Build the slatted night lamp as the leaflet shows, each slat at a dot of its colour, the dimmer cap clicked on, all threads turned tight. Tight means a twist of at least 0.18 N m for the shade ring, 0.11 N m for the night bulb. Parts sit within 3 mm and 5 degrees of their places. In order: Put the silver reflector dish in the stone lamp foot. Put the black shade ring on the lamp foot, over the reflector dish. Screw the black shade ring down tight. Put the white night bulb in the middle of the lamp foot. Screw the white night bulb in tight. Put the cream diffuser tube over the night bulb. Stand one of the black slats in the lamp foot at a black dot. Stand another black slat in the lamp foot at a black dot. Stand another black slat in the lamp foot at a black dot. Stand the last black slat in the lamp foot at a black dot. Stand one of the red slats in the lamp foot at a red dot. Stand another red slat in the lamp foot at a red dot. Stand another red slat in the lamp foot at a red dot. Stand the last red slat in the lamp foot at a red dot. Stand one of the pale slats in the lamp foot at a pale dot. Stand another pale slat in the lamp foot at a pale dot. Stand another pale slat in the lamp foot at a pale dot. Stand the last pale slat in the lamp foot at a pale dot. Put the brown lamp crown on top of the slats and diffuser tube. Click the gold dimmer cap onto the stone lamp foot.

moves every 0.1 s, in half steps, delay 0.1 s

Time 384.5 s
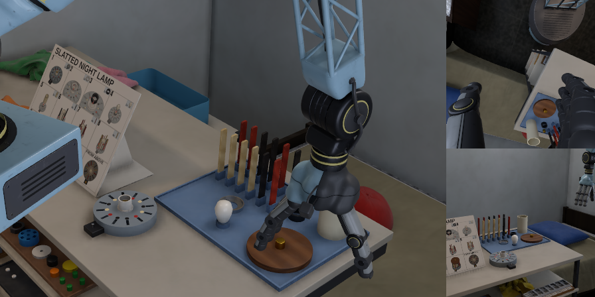C530 R550688489501600500412500548152t500408676i530590678m500590678r470590678e514512467

hold
B500500504
B500500515
B500500530
R498500504 B500500544
B500500554
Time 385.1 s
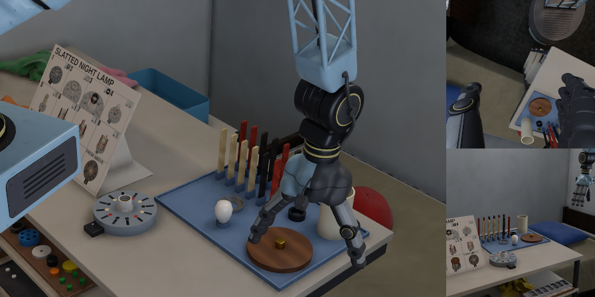C530 R547688497501600501410500543152t500408676i530590678m500590678r470590678e512512471

B500500562
B500500568
R498498502 B500500570
B500500567
B500500561
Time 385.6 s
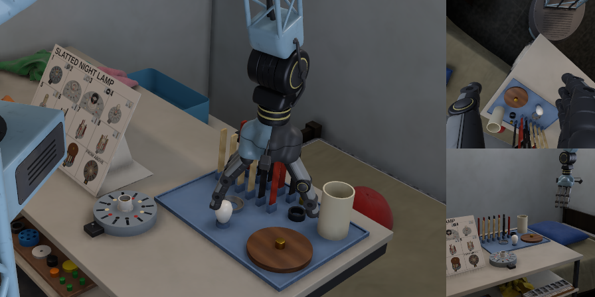C530 R528688528501600501402500520152t500408676i530590678m500590678r470590678e501512494

B500500552
R502500498 B500500541
B500500527
R502500498 B501500512
R502500496 B509500502
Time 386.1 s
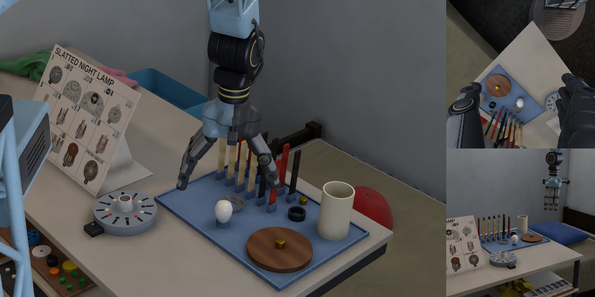C530 R512688545501600500400501505152t500408676i530590678m500590678r470590678e488511509

B523500499
B537500499
B544500500
R500502504 B542500500
B531500500
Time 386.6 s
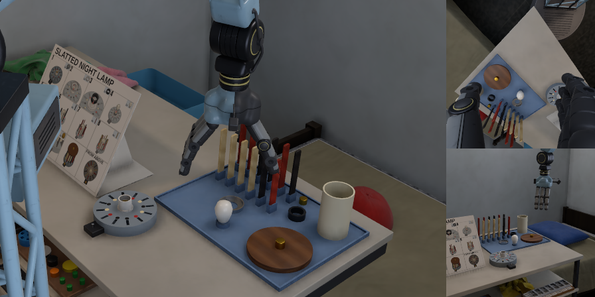C530 R513688561501600501400500505152t500408676i530590678m500590678r470590678e490511522

B515500500
hold
hold
hold
hold
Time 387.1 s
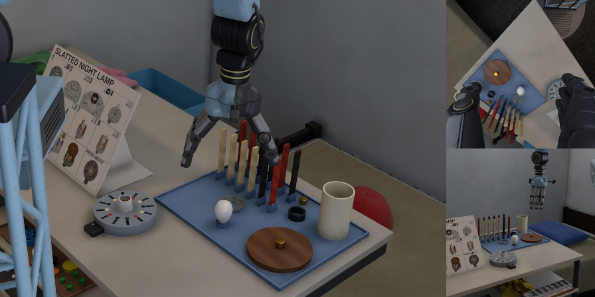C530 R513688566501600501400500505152t500408676i530590678m500590678r470590678e490512530

hold
hold
hold
R500508502e500506500
R500520502e500520500
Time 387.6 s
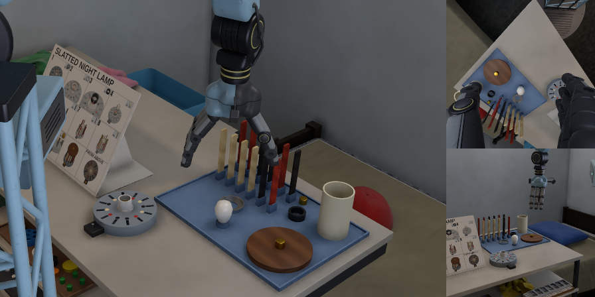C530 R513688566501600501400500505152t500408676i530590678m500590678r470590678e490512530

R500532500e500532500
R500542498e500540502
R500552500e504548504
R498552500e504550504
R500544500e500544502
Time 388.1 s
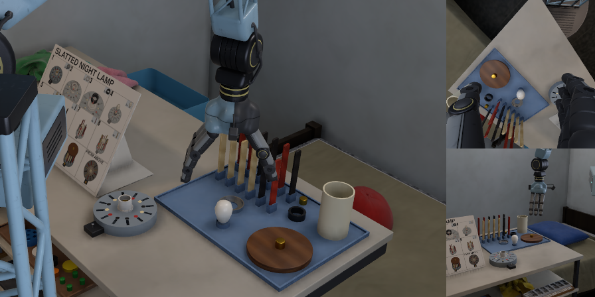C530 R513699566500600501400500505152t500408676i530590678m500590678r470590678e490521531

R500540500e498540500
R500540500e500542498
R500542500e500542498
R500540500e498542500
R498542500e500542500
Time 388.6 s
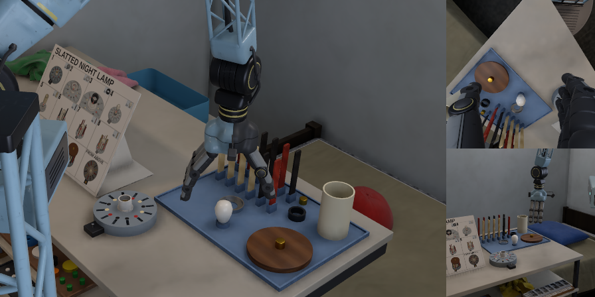C530 R513711566500600501400500505152t500408676i530590678m500590678r470590678e491533531

R498540500e500540500
R500540500e500540500
R500540500e500540500
R500540500e500540500
R500534500e498536498
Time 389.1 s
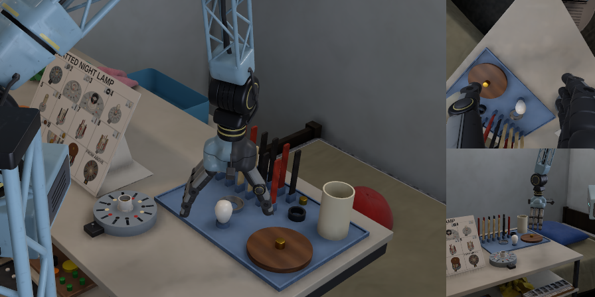C530 R513721566500600501400500505152t500408676i530590678m500590678r470590678e491544531

R500522500e495526491
hold
hold
R500500500
hold
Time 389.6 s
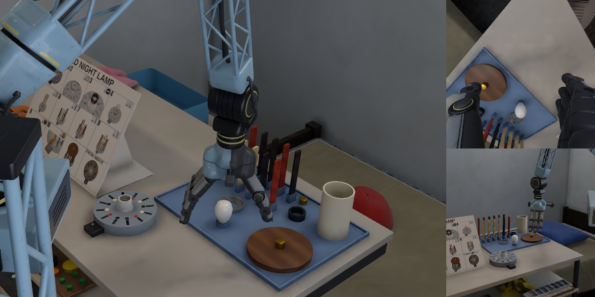C530 R513725566501600501400501505152t500408676i530590678m500590678r470590678e490549530

hold
hold
Ri500506497r500506497
R500502500i500517492r500517492
Ri500522488r500522488
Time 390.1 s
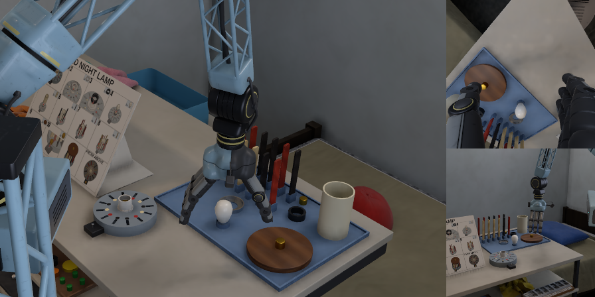C530 R513725566500600501400500505152t500408676i530593677m500590678r470593677e490549530

Ri500523487r500523487
Ri500518488r500518488
Ri500514489r500514489
hold
hold
R487498509500498500500t500502500m500499500
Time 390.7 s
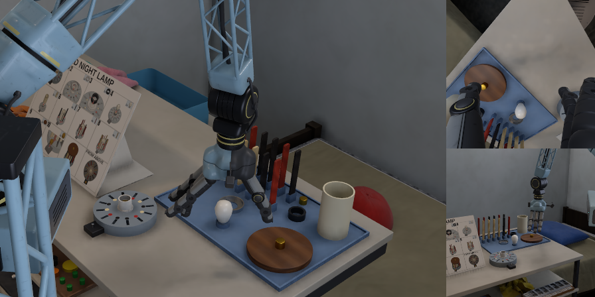C530 R513726566500600501400500505152t500407676i530621660m500590678r470621660e490549530

R472496519502496500500t500505500m500495500
R454492531504492500500t500508500m500492500
R439490540504490500500t500510500m500490500
R424488552506486501500t500511500m500490500
R413488561508484501500t500509499m500489499
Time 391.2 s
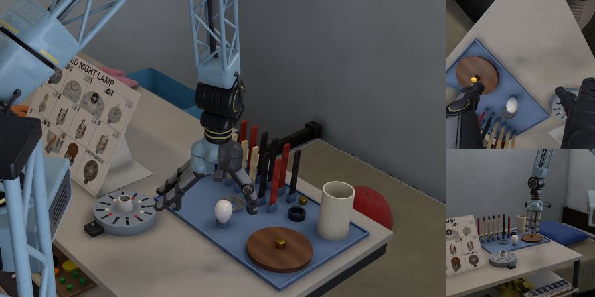C530 R504724572500600503400500500144t500415676i530621660m500582679r470621660e485547534

R409486565508484501500t500507499m500490499
R409484565508484501500t500506499m500490499
R407486564506484501500t500506500m500490500
R409488563506484503500t500507500m500489500
R419488558506486503500t500508500m500488500
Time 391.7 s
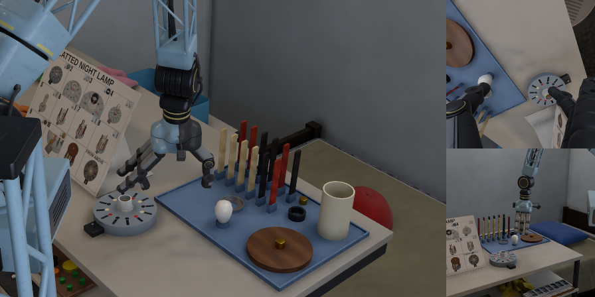C530 R480720589499600509401500485117t500426676i530621660m500566678r470621660e472544543

R435488547506488503500t500509500m500488500
R450492535506492503500t500509500m500488500
R465494524504494500500t500509500m500488500
R483498512t500509500m500488500
Rt500509500m500488500
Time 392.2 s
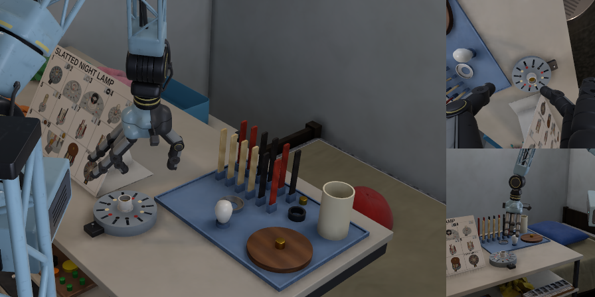C530 R464718601497599513403500476088t500437676i530621660m500549678r470621660e464543548

Rt500509500m500495500
Rt500509500m500495500
Rt500510500m500496500
Rt500511500
Rt500512500
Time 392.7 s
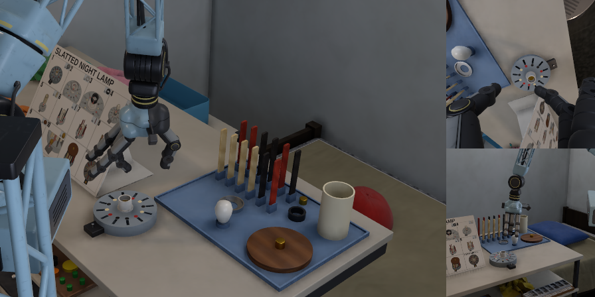C530 R463718602497599513403500475065t500449676i530621660m500538678r470621660e463543548

Rt500502500m500496500
Rt500509498i500501499m500484496r500501499
Rt500502500i500504496m500500501r500504496
R510496503t500501500i500504496m500502501r500504496
R521490508500504500500t500502501m500509502
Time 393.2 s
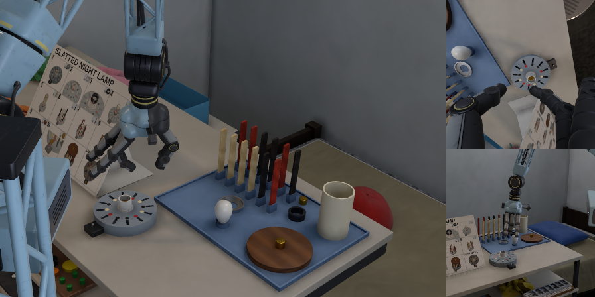C530 R463718602497599513403500475044t500460675i530620661m500527676r470620661e463543548

R542494519500508500500i500503497m500504500r500503497
R564506527500514500500e532520499
R585520535500520502500i500503497r500503497e539534508
R598528543500526500500i500503497r500503497e543546515
R606534544498530500500i500503497r500503497e542554519
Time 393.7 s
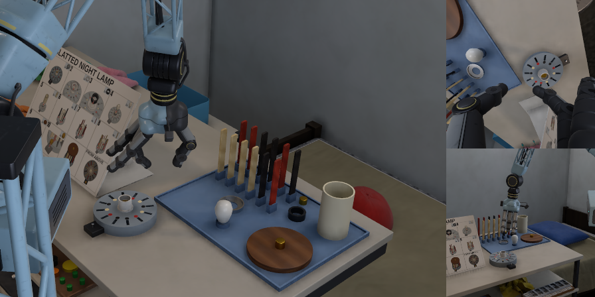C530 R476718607498599513401500485050t500462676i530619662m500535678r470619662e470547548

R606538545498532500500i500503497r500503497e538558524
R602544543500532498500i500503497r500503497e535562526
R594552540500528498500i500504496r500504496
R581558533500522498500
R567560527500516498500i500506495r500506495
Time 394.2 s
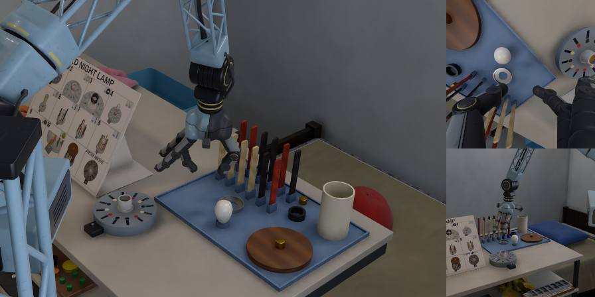C530 R504729619501599512401499513050t500462676i530615665m500535678r470615665e482563553

R550564521500512498500
R535568516
R519564508502502498500i500505496r500505496
R508552503i500505496r500505496
R502530500i500505496r500505496
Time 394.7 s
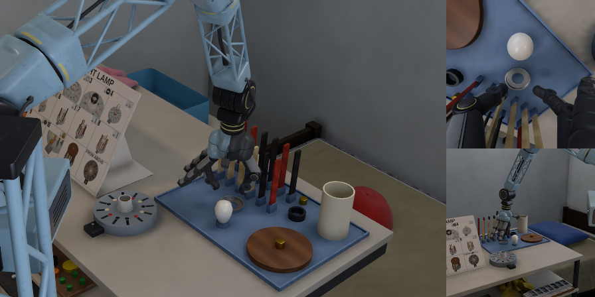C530 R517747624502599511402499522050t500462676i530618663m500535678r470618663e489581559

Ri500505496r500505496
R500500500
hold
Ri500502498r500502498
R500502502
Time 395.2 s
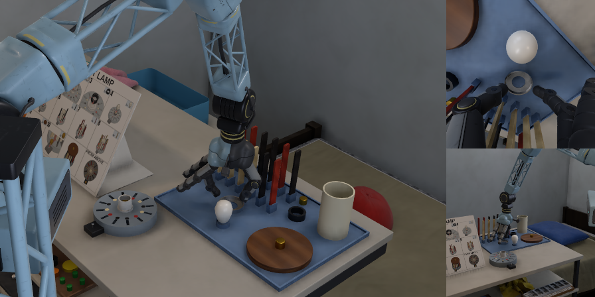C530 R517751624502599512402500522050t500462676i530623659m500535678r470623659e489585560

R500506500
R500510500500502500500
R500510500
R500510500
R500510500
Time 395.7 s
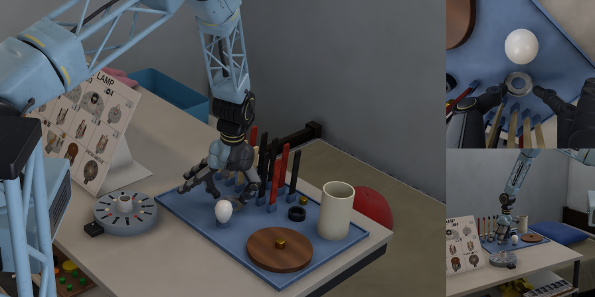C530 R517753624503599512403500523050t500462676i530623659m500535678r470623659e489586561

R500510500
R500508500
R500506500
hold
R500500500
hold
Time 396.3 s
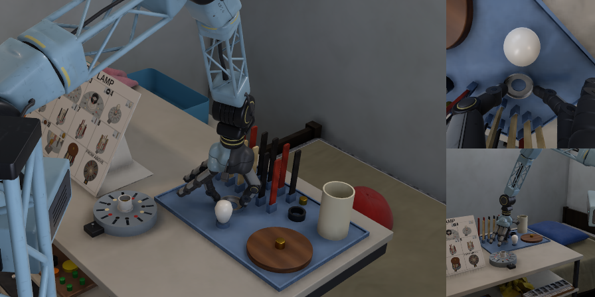C530 R517754624503599512403500523050t500462676i530623659m500535678r470623659e489588561

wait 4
Rt500504500i500502498m500497500r500502498
Rt500505500m500495500
Rt500505500
Rt500505500m500495500
Rt500505500m500495500
Rt500502500m500499500
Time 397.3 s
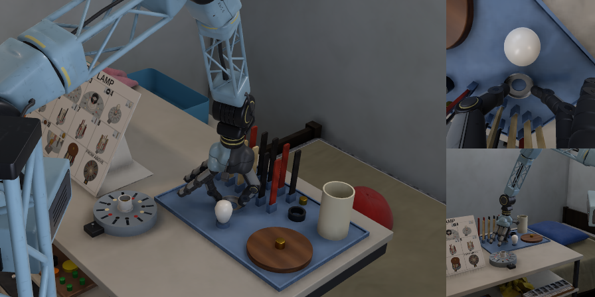C530 R517754624503599512403500523041t500467676i530622659m500531678r470622659e489588561

Rt500504498i500501499m500494498r500501499
R498500500500500500500t500507498i500497502m500489497r500497502
Rt500508497i500493506m500488496r500493506
R500500500i500492506r500492506
R500492500i500494504r500494504
R500474500i500495503r500495503
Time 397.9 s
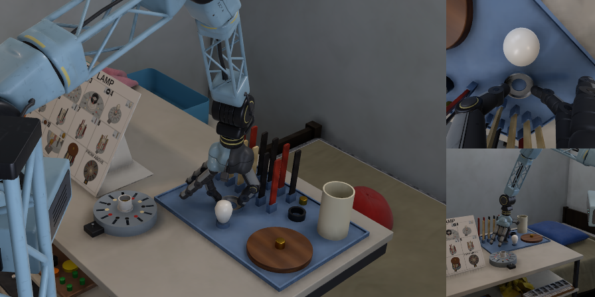C530 R517754624503599512403500523041t500467676i530614666m500531678r470614666e489588561

R490458497500506500500i500493504r500493504
R473450493500514500500i500492505r500492505
R447450490500530500500i500492505r500492505
R421454486498550500500i500493504r500493504
R411464482498566498500
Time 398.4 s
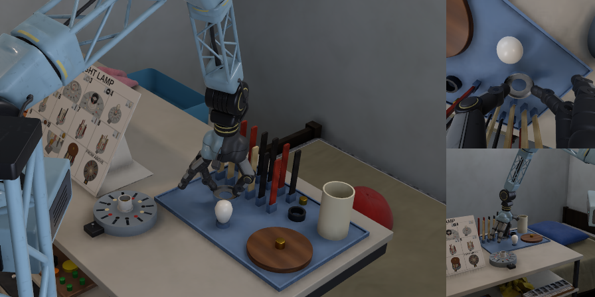C530 R511744623504599512406500534041t500467676i530604672m500531678r470604672e483577561

R413474483498572498500
R419480483498574500500i500497501r500497501
R423484484498574500500
R423488484498576500500
R421488486498576500500i500497501r500497501
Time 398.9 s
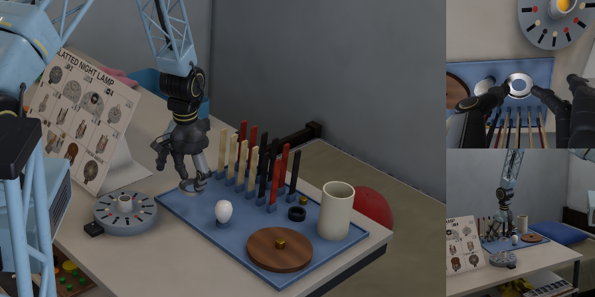C530 R489737618510599507446500584041t500467676i530598675m500531678r470598675e453565572

R421488486498578500500e374494529
R419490483498580498500e373498525
R413492483498578498500e377502517
R408494480498576500500e380504511
R415498483500566500500
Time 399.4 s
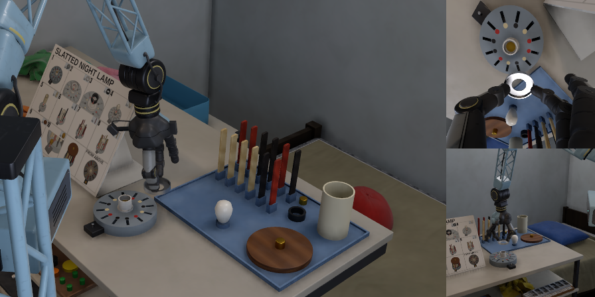C530 R467735614512599498516500599041t500467676i530595676m500531678r470595676e421563578

R427504486498548500500
R451514489498528500500
R475524493500514500500
R490520497
R498510500
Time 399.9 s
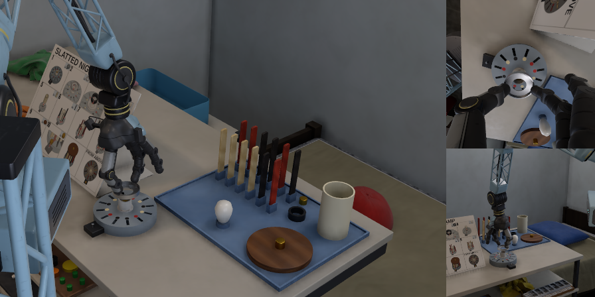C530 R451737610511599494553500585041t500467676i530595676m500531678r470595676e404566580

hold
hold
hold
R500502500
R498506500
R496510502
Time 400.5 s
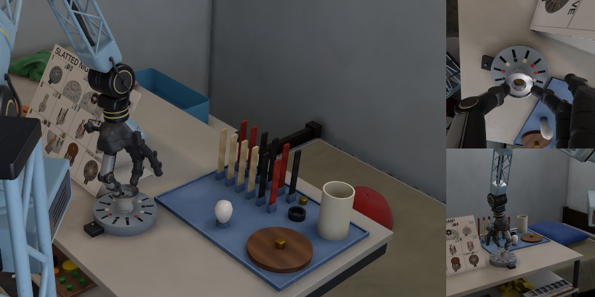C530 R451739610510599494553500585041t500467676i530595676m500531678r470595676e404567580

R498510502
R500510500
R500510500
R500510500
R500500500
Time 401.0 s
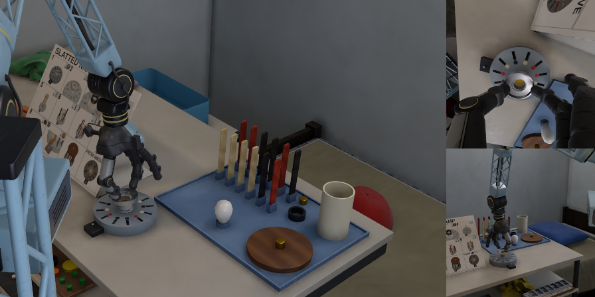C530 R450741610510599494553500585041t500466676i530595676m500531678r470595676e404569581

hold
hold
hold
hold
hold
R502490500
